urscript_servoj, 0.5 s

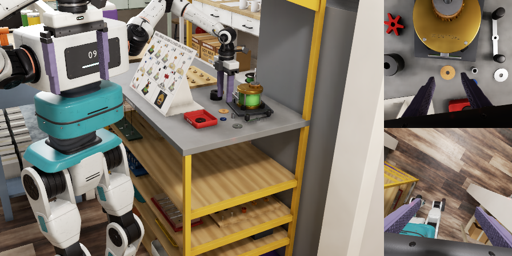R joints 130 42 -89 94 -56 115 -121, 385 -214 390, 0 0 -100, 0 -100 0, 128. L joints 50 122 -76 107 -76 65 -126, 196 607 71, 0 0 -100, 94 -35 0, 61. Torso joints 390. Base. Camera 1231 -768 727, -60 68 -43, 75 67 1
servoj([2.2748, 0.7409, -1.5452, 1.6335, -0.9784, 2.0096, -2.1060]) # right
rq_move(0) # right
servoj([0.8767, 2.1322, -1.3303, 1.8671, -1.3195, 1.1315, -2.2069]) # left
rq_move(134) # left
set_torso([0.390])
set_base([0.000, 0.000, 0.0000])

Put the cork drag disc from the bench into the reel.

servoj([2.2746, 0.7395, -1.5455, 1.6325, -0.9787, 2.0097, -2.1058]) # right
servoj([0.8705, 2.1172, -1.3638, 1.8668, -1.3331, 1.0912, -2.2009]) # left
set_base([0.000, 0.000, 0.0002])
